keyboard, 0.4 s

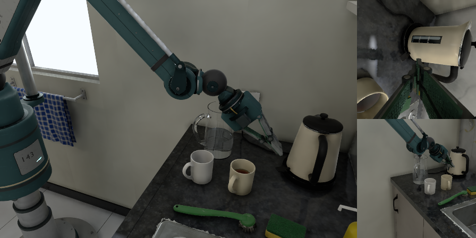R 322 501 708, 70 69 -18, 66 -73 -17, 0. Camera 640, 0 48 88, 100 1 0

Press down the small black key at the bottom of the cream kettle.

> d3 f3 j1
